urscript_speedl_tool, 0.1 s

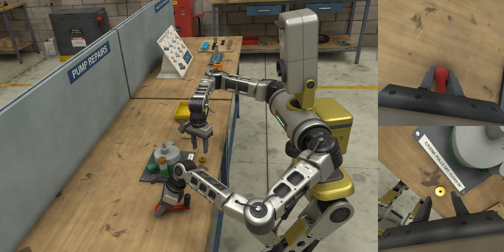R -15 799 1142, 0 100 0, -78 0 62, 47. L -177 858 856, -53 85 0, 4 3 100, 31. Base. Camera 1725, -4 51 86, 100 8 0

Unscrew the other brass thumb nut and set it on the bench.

speedl(in_tool([0.046, 0.014, -0.091, 0.00, 0.01, 0.70]), a=5) # right
rq_move(147) # right
speedl(in_tool([0.000, 0.000, 0.000, 0.00, 0.00, 0.00]), a=5) # left
rq_move(207) # left
set_base([0.000, 0.000, 0.00])
